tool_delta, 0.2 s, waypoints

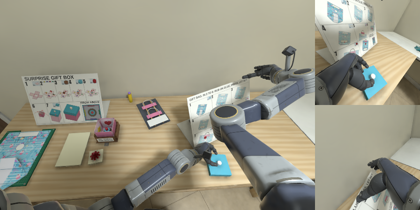R 459 378 575, -50 57 65, 79 0 61, 96, tips 15 -12 123, 21 106 124, 4 106 125, -13 107 122, -28 104 102. L 271 641 262, 75 63 -22, -28 -1 -96, 25, tips 15 -19 124, 15 -75 125, 7 -44 74, -10 -40 66, -22 -39 60. Base. Camera 1471, 0 73 69, 100 0 0

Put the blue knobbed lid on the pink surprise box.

R500500500t500500500i500500500 L501501518501501501499t500500500m500500500r500500499l500500500 B500500500
